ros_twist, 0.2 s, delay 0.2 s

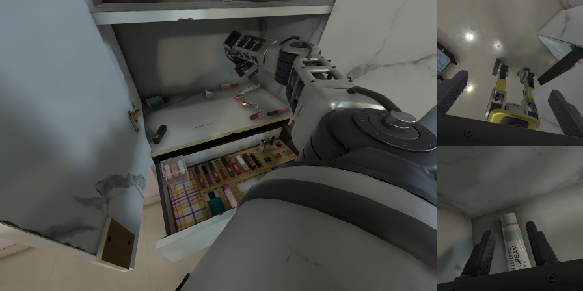R 433 -727 1025, -16 -63 -76, -87 45 -19, 43. L 386 165 1270, 0 -2 -100, 9 -100 2, 110. Base. Head -50 45. Camera 93 -62 1314, 45 -54 -71, -77 -64 0

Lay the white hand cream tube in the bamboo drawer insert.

right_twist: {linear: {x: 0.000, y: 0.000, z: 0.000}, angular: {x: 0.00, y: 0.00, z: 0.00}}
right_gripper: {position: 0.043}
left_twist: {linear: {x: 0.000, y: 0.000, z: 0.000}, angular: {x: 0.00, y: 0.00, z: 0.00}}
left_gripper: {position: 0.110}
cmd_vel: {linear: {x: 0.000, y: 0.000}, angular: {z: 0.00}}
head: {pan: 0.00, tilt: 0.00}
